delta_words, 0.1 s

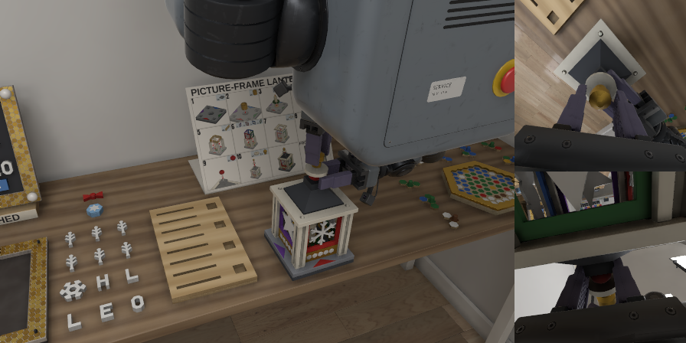R 144 538 791, -92 0 -39, 39 0 -92, 35. L 135 477 787, 0 100 0, 53 0 85, 39. Base. Camera 749, 1 55 83, 100 -2 0

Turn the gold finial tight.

R close 8 L ccw 27
